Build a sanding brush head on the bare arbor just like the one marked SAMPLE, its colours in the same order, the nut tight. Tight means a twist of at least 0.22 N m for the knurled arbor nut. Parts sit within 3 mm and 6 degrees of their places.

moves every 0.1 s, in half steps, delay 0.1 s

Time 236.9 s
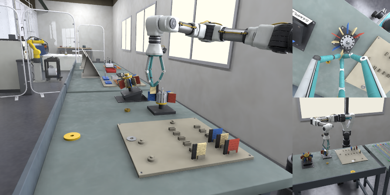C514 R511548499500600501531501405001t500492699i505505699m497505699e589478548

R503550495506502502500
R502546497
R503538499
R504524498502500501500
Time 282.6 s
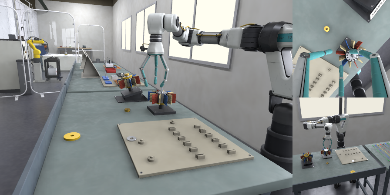C514 R510546495502600502595498533067t500459699i534520699m466520699e564485567

R340546499500602506500
R342554500500602506500
R343556498500600506500e435516412
R347556500500598506500e433516402
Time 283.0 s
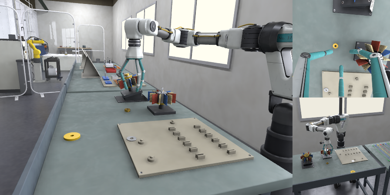C514 R485553495502600501598498479066t500460699i534520699m466520699e554487556

R353554499500594506500e435516393
R374546500502582504500
R402536499502564504500
R441522499502542504500
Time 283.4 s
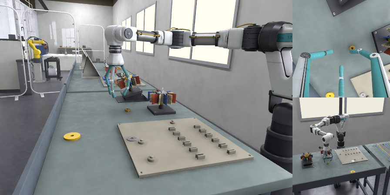C514 R463562495502600500577499436066t500460699i534520699m466520699e544489541

hold
hold
hold
R501498499
